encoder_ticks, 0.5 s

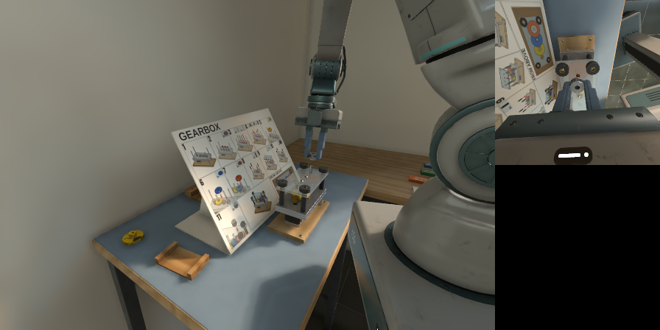R joints 24 24 -46 126 31 50 17, 250 -307 1022, 6 17 -98, -95 31 0, 22. Torso joints 601. Base. Camera 272 321 1231, 24 -90 -37, -97 -25 -1
2319,2317,1530,3484,2405,2616,2241,22,601,0,0,2048

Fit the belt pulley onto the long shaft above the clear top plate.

2331,2324,1533,3481,2418,2610,2234,0,601,0,0,2048
